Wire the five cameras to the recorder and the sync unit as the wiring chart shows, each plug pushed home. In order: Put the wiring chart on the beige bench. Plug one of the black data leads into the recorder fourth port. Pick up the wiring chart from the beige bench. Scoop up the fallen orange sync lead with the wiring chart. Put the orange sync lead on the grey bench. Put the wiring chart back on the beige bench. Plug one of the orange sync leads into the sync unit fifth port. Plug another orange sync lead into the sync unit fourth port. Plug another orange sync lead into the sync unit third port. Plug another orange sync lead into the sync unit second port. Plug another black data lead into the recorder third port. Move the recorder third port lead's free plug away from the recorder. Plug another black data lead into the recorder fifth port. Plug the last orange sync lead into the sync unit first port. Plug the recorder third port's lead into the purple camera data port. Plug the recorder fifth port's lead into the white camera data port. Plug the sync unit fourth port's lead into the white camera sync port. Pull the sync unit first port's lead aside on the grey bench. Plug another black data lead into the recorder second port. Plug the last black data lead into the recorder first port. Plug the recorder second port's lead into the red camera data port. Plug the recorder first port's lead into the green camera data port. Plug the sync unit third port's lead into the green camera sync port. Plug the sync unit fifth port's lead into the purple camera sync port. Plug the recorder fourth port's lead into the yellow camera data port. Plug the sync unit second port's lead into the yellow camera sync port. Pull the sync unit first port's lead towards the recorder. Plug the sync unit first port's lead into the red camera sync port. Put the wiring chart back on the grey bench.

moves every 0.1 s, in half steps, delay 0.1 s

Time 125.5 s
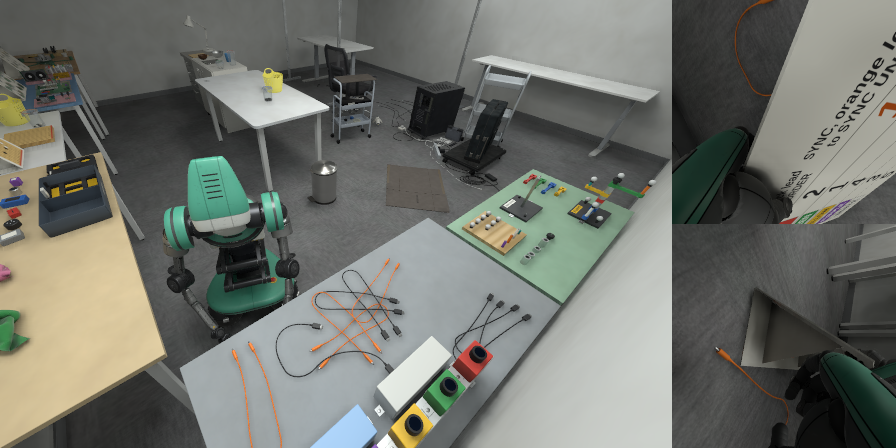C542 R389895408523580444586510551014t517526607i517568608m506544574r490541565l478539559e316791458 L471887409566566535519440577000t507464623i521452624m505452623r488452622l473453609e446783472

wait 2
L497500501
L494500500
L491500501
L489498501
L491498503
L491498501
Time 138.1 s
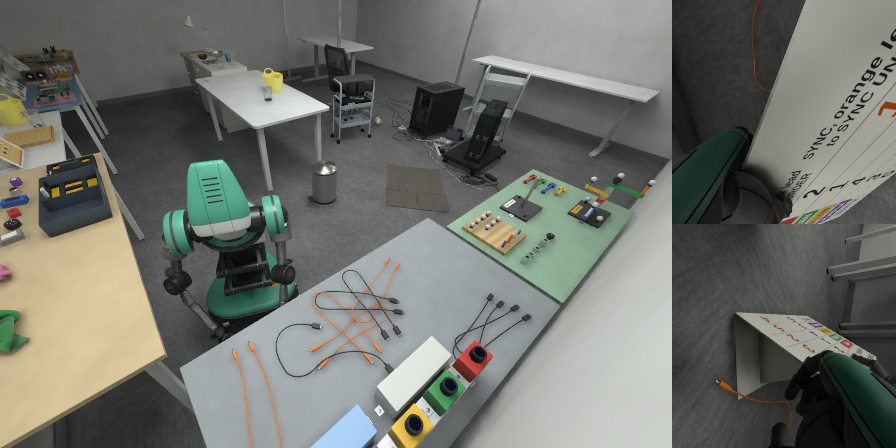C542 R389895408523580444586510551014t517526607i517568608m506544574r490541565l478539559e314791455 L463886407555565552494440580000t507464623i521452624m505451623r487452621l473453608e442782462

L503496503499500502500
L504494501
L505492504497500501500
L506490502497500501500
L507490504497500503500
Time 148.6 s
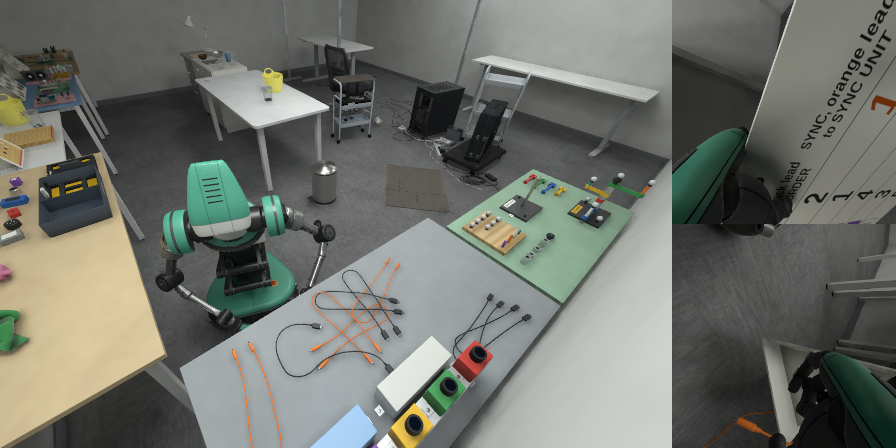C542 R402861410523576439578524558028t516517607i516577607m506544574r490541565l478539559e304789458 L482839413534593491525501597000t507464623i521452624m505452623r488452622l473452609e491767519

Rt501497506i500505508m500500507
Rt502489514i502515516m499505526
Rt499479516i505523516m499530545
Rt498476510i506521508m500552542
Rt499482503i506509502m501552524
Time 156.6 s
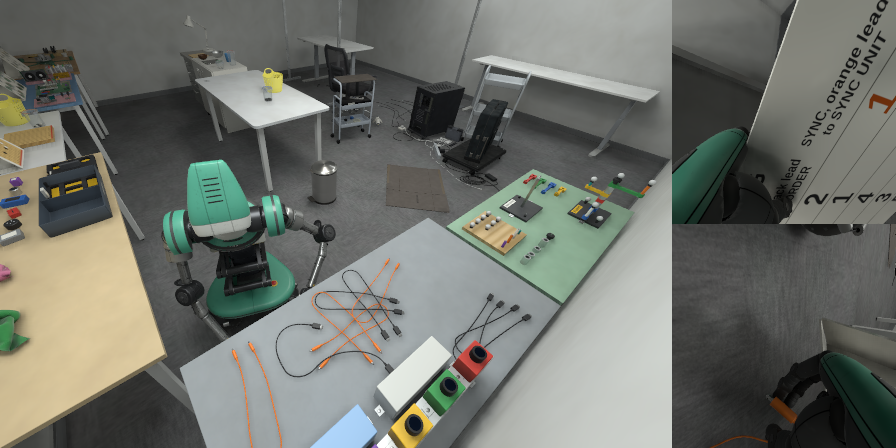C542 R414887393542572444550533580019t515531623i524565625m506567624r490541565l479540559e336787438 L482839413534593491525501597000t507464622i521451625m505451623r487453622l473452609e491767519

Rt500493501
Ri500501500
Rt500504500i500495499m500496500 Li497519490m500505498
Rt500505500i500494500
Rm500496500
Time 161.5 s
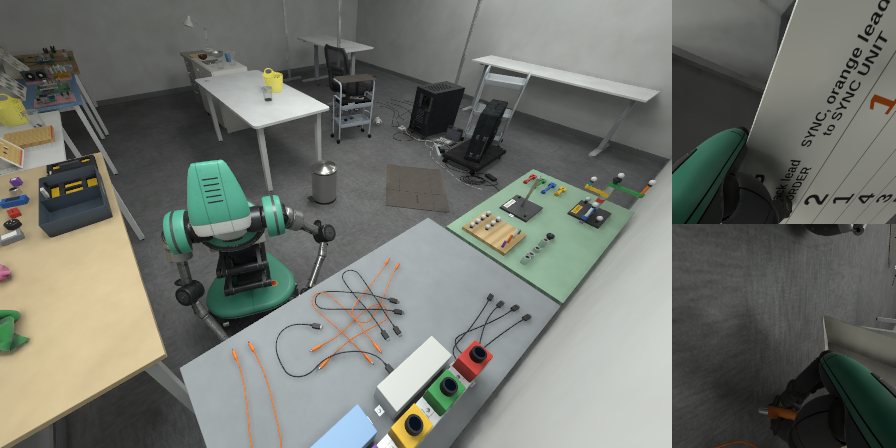C542 R414887393542572444550533580000t514539624i523548625m506549623r490543556l478541551e337787438 L482839413534593491525501597000t506464623i521452624m504451623r487453622l473452609e491767519

Rt505510497
hold
Ri498496498
hold
hold
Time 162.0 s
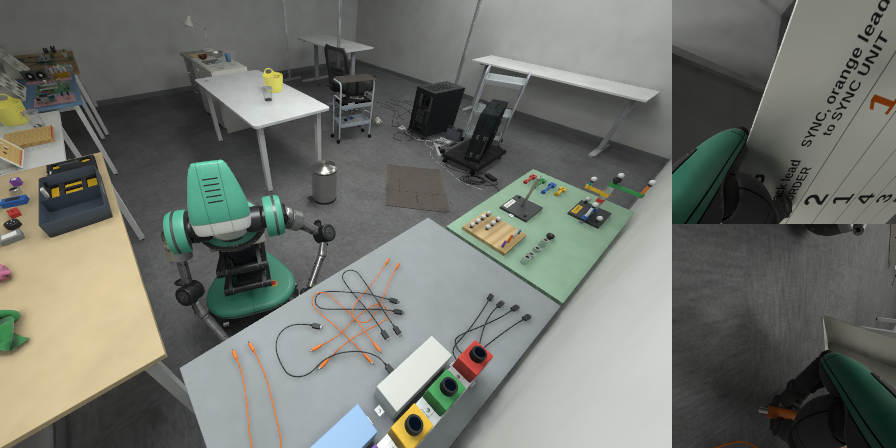C542 R414887393542572444550533580000t514539624i524548625m506549623r490543556l478541551e337787438 L482839413534593491525501597000t506464623i521452624m504451623r487453622l473452609e491767519

hold
hold
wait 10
L508496509501498498500
L516496515503498497500
L521496519506498495500
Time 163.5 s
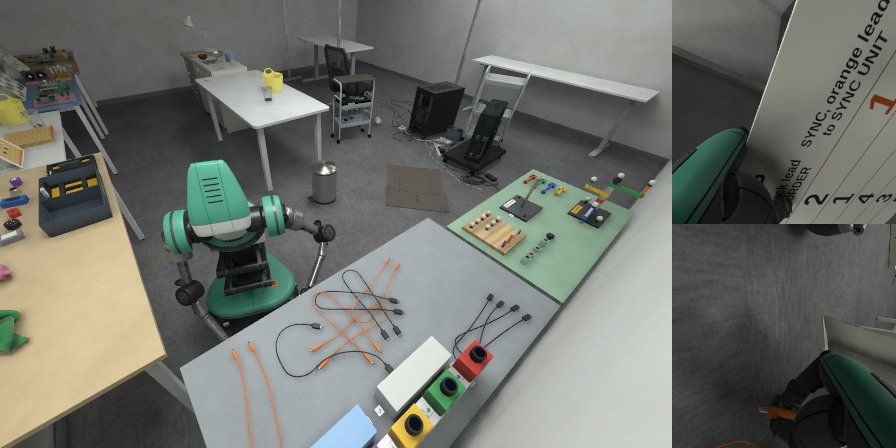C542 R414887393542572444550533580000t514539624i523549625m506549623r490543556l478541551e337787438 L482839414535593491524501597000t506464623i521452624m504451623r487453622l473452609e491767519

L521496519506498494500
L521496519504496493500
L521496519504496493500
L521496519506496494500
L521496519506496494500
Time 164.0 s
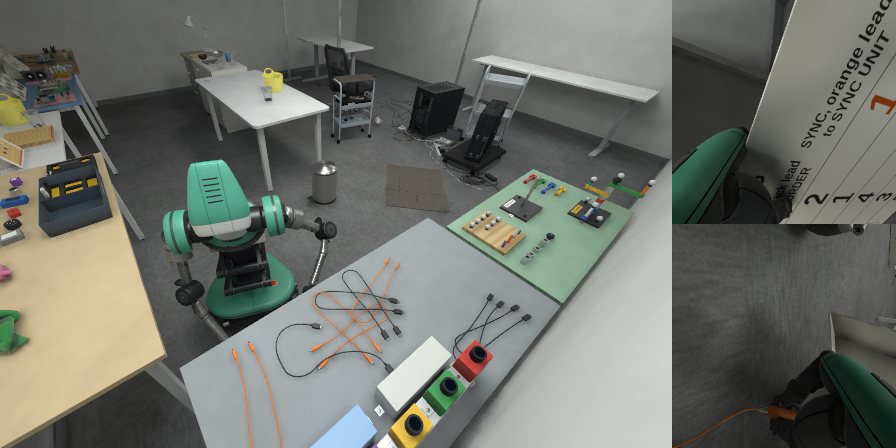C542 R414887393542572444550533580000t514539624i523548625m506549623r490543556l478541551e337787438 L488838419540592496522495598000t506464623i521452624m504451623r487453622l473452609e493764521

L519496519504496493500i497520489r502507496
L520496517504498493500
L520498517506498494500
Rt504510497i499496499m499500500 L521498515506498494500r501506497
L512498510
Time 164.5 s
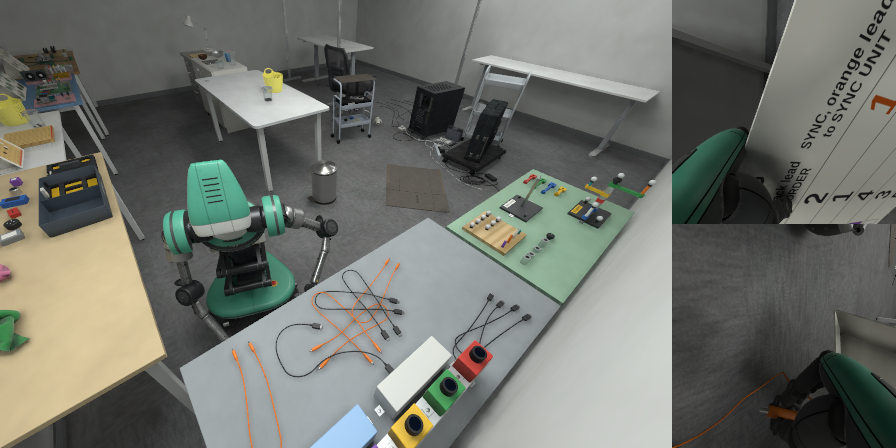C542 R414887393542572444550533580000t514539624i523548625m506549623r490543556l478541551e337787438 L493838423545589501519489598000t506464623i521452624m504451623r488453622l473452609e495761523

L505496504
hold
Ri498494498m501499500
hold
hold
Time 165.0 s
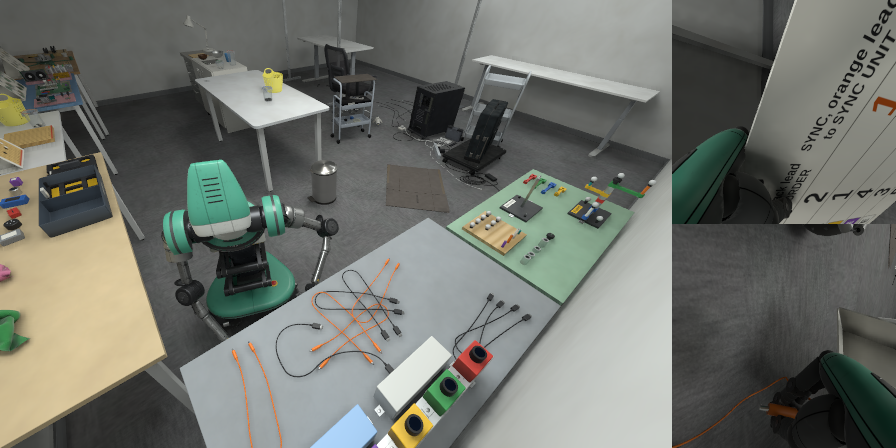C542 R414887393542572444550533580000t515541623i524550626m505550624r490543556l478541551e337787438 L495838425547588503518487598000t506464623i521452624m504451623r487452622l473452609e495760523

hold
Lr502507496
hold
hold
Lr501506497
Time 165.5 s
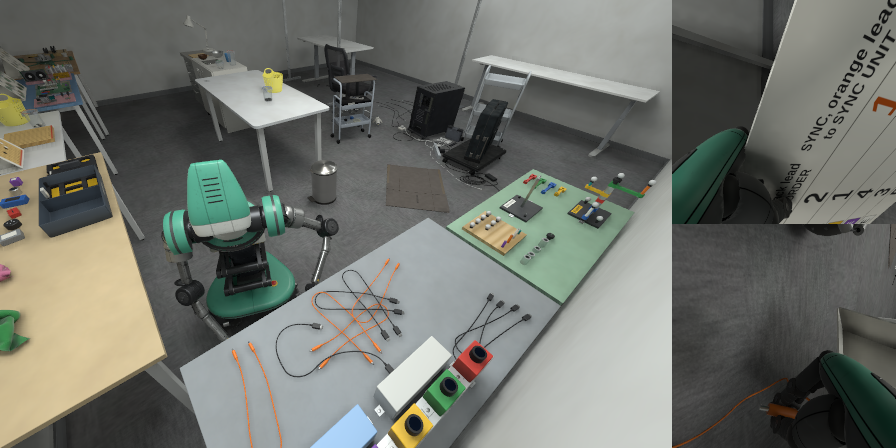C542 R414887393542572444550533580000t515541623i523550626m506550624r490543556l478541551e337787438 L495838425547588503518487598000t506464623i521452624m504451623r488452622l473452609e495760523

hold
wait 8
B497501504
B489503516
B477506534
B465508551
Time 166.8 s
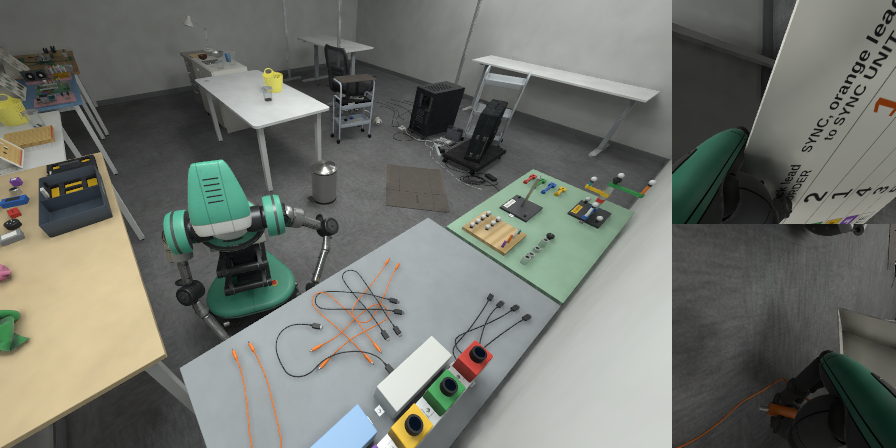C542 R416888395543572445549532581000t515541623i523550626m506550624r490543556l478541551e338787439 L496838428547588504516487598000t506464623i521452624m504451623r487452622l473452609e495760526

Lm500503499r502507496l501502499 B456509563
B451510569
B451510570
Lr501505497 B454509565
B461508556
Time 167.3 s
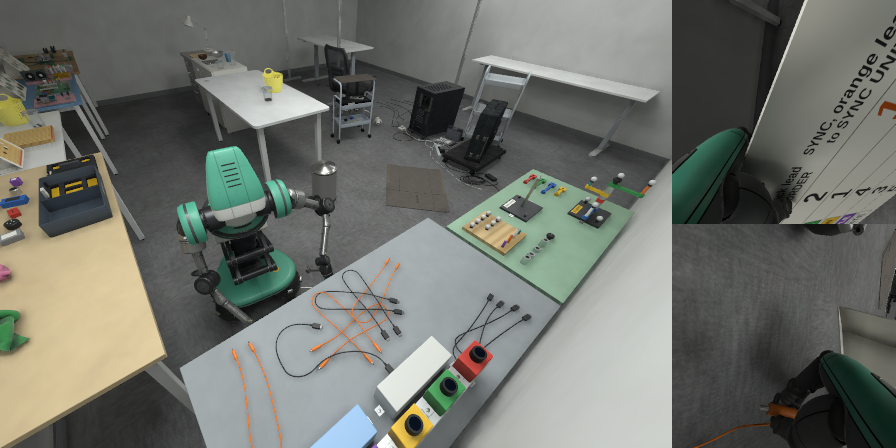C542 R439887428554572455531533589000t515541623i523550626m506550624r490543556l478541551e353787455 L511838478545588513496487599000t506465623i521453624m503451623r488452622l473452609e489760573

B472507541
Rt502508497 B485504522
hold
hold
R500498500
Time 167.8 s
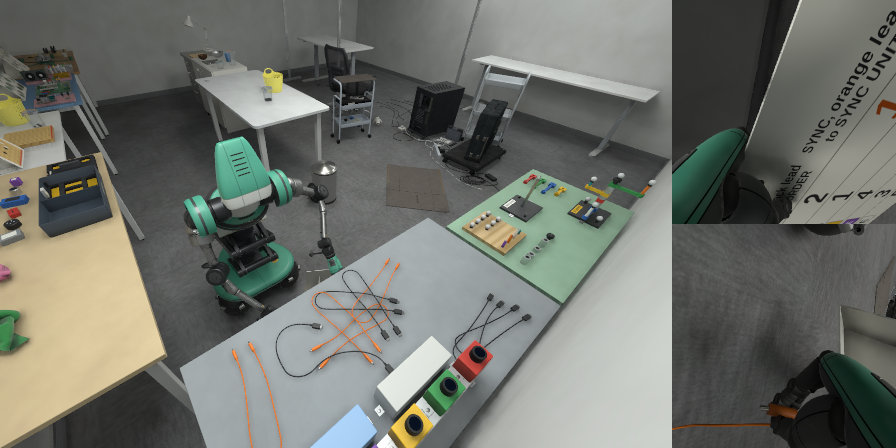C542 R449887449558572462520533592000t515540623i523550626m506550624r490543556l478541551e360787466 L514838507543588519484487598000t506464623i521453624m503451623r488452622l473452609e481760599

hold
hold
hold
hold
hold
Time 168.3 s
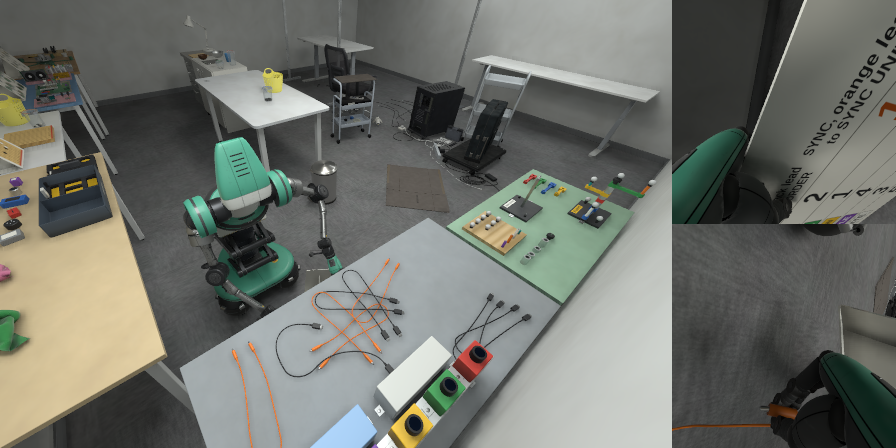C542 R449887449559572462520533592000t515540623i523550626m506550624r490543556l478541551e360787466 L514838507543588519484487598000t506464623i521453624m503451623r488452622l473452609e481760599

R480480497504508498500
R458462493510514497500t503510497i499493497m499498499
R443452492512518497500m499497498
R448450493514518495500
R448450493514518495500t503510497
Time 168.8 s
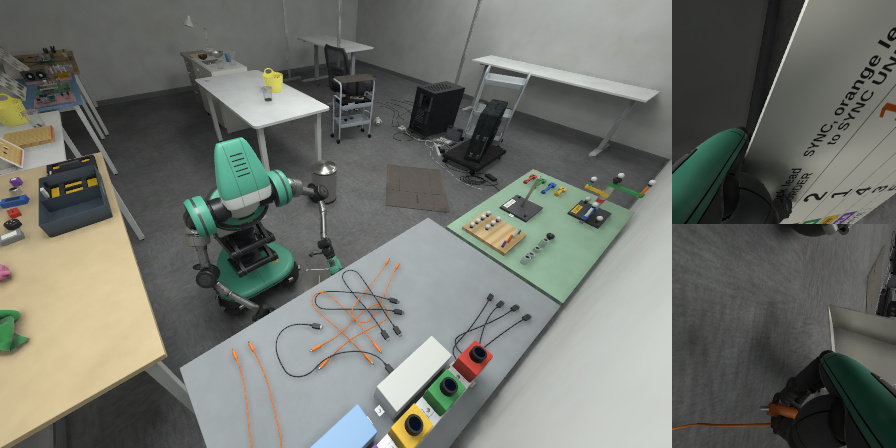C542 R442881448556573461528528592000t515541623i524549625m506550624r490543556l478541551e347787462 L514838506543588519484487598000t506464623i521453624m503451623r488452622l473452609e481760599

R447450490514518495500
R446450492514518495500
R447450490512518497500
R447450490512518497500
R450454490511518496500
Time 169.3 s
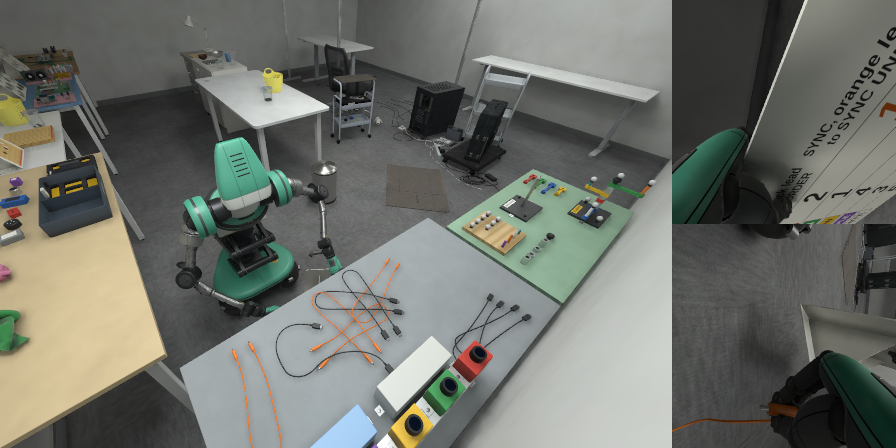C542 R429869446553576461542517589000t515542623i525549625m505549623r490543556l478541551e327783458 L514838507543588519484487598000t506464623i521453624m503451623r488452622l473452609e481760599

R466470495508512496500 Lr501505498l502503499
Ri497493497
hold
hold
L508486503503494500500
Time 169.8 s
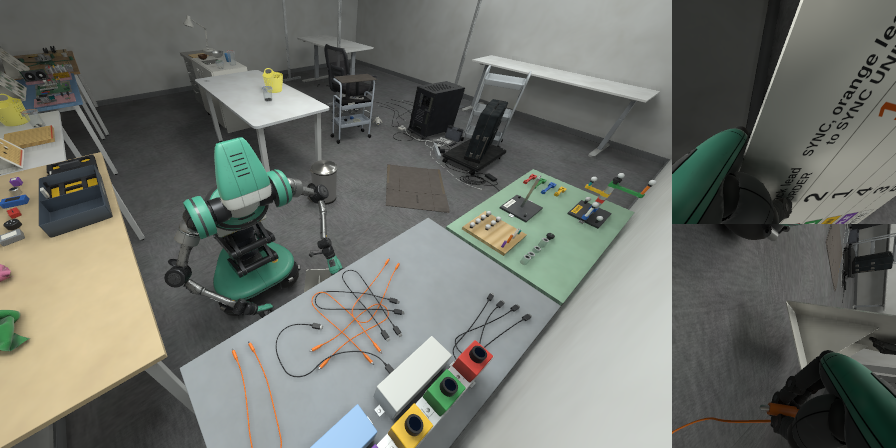C542 R422863445551577461550511586000t515542623i524549625m505549623r490543556l478541551e318779458 L514838507543588519484487598000t506464623i521453624m503451623r488451622l473452609e481760599

L516476509503490500500
L522468511504488498500
L520470510506486499500
L521468508506486499500
L521468508506486499500
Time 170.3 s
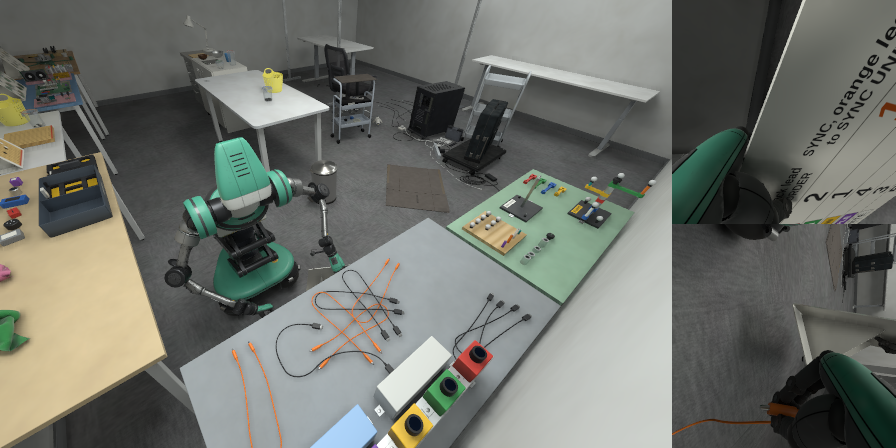C542 R422863445551577461550511586000t515542623i524549625m505549623r490543556l478541551e318779458 L517833509542588525476484596000t506464623i521453624m503451623r488452622l473452609e482758599

L522468511504488498500
L520468510504486498500
L522468511506486499500
L518470509506488499500
L512480507504492498500
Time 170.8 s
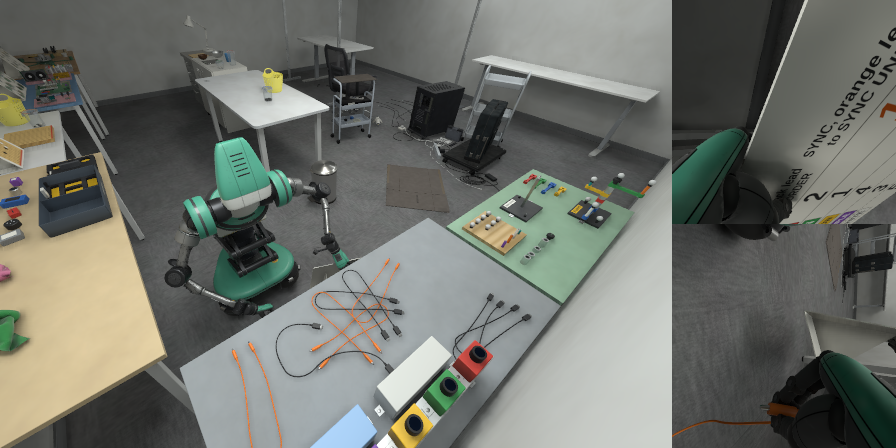C542 R422863445551577461550511586000t515542623i524549625m505549623r490543556l478541551e318779458 L522826512539586533465481592000t506464623i521453624m503451623r488452622l473452609e484756599

hold
L500498500
hold
hold
R498494499 L500492500
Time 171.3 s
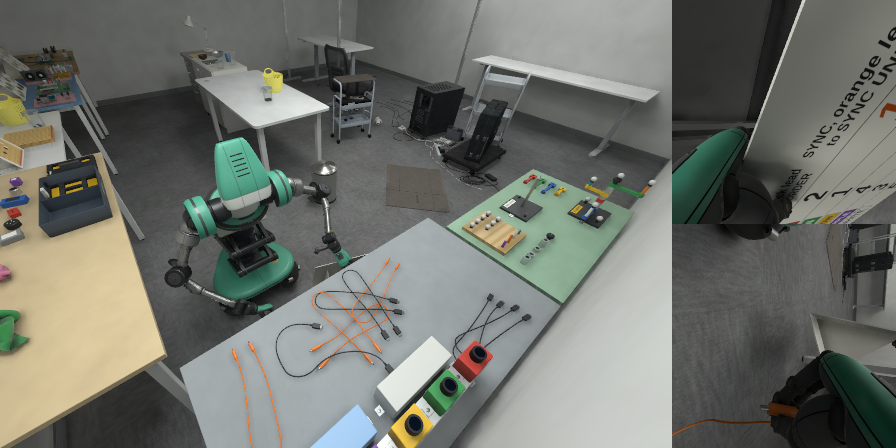C542 R422863445551577461550511586000t515542623i524549625m505549623r490543556l478541551e318779458 L524823512538585536461479590000t506464623i521453624m503451623r488452622l473452609e485755598

R500484497e501488506 L500482500t506468485l500503499e496490502
R502470497498500499500e503476512 L501468498498500499500e489484502
R504456495e507460518 L501456498e482476501
R501450498e507452518 L498450499498500499500e480468500
R501444498e506444515 L498440499e482460501
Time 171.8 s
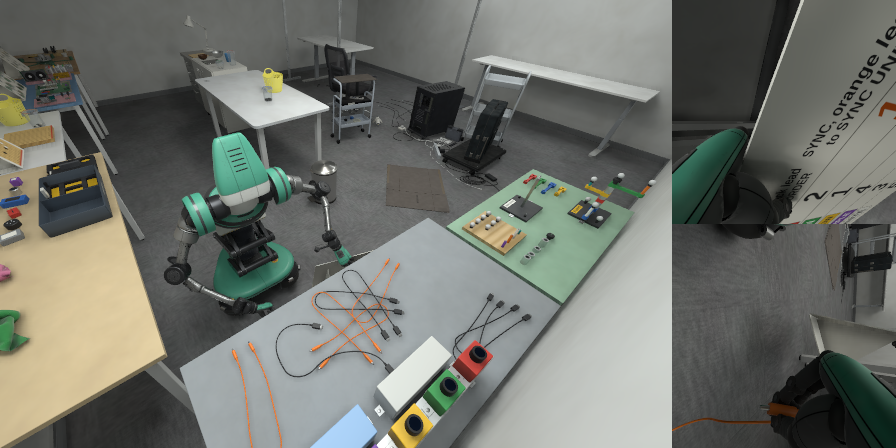C542 R422858444551576460550511586000t515542623i524549625m505549623r490543556l478541551e318775459 L524818512539585535461480590000t506464623i521453624m503451623r488452622l472452609e483752598

R502440501500500500500e503442512 L498436499e484458501
R500448500e508446513 L500446500e483460500
R499452502e508446513 L500450500e484462498
R499458502e511448516 L500456500e484462498
R500456500e509448514 L498452499498500499500e484460498
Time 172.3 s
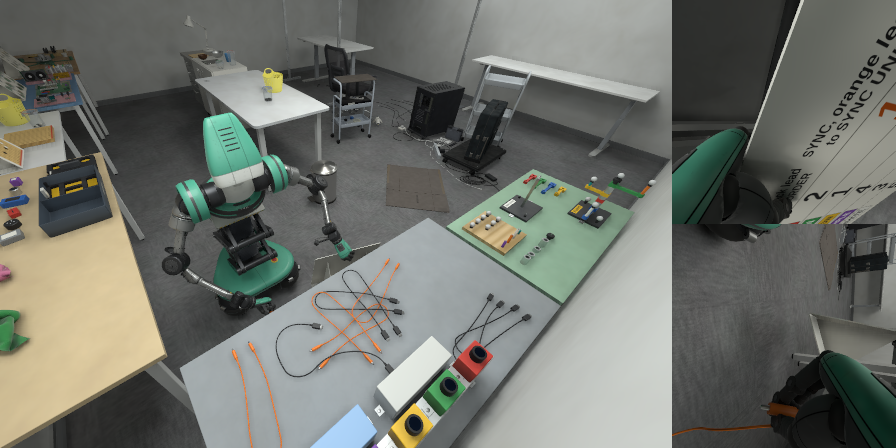C542 R423844444551576460550511586000t515542623i524549625m505549623r490543556l478541551e319761463 L524804512539585535461480590000t506464623i521453624m503451623r488452622l472452609e479743598

R500458500e512448514 L498456499e484460498
R500454500e510446513 L498454499e484458498
R499454502e510446513 L499454502e485458496
R497456500e512448514 L499456502e485458496
R499458502e512448514 L499458502e486458495
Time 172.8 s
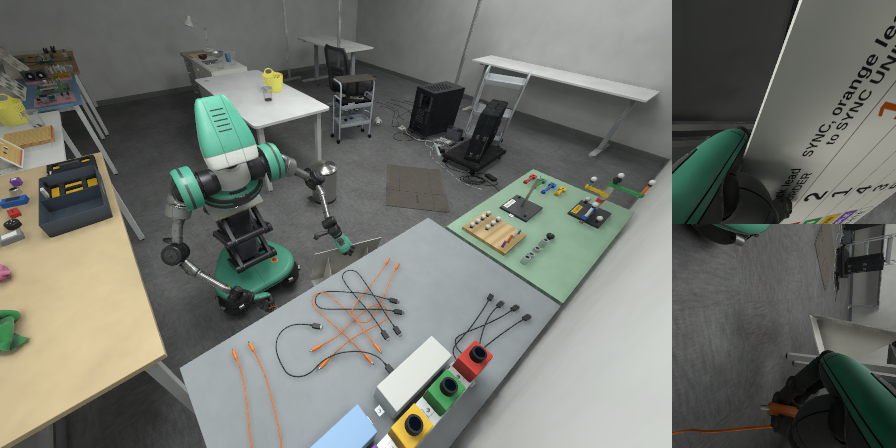C542 R423833444551576460550511586000t515542623i524549625m505549623r490543556l478541551e322748466 L524793512539585534461481590000t506464623i521453624m503451623r488452622l472452609e475732598

R499458502e512448514 L498456499l502503498e486458495
R499458502e513448512 L498454499e486458495
R499458502e512448511 L497454500e486458495
R499460502e513448512 L497458500e486458495
R498460503e513448512 L499458502502502501500e486458495
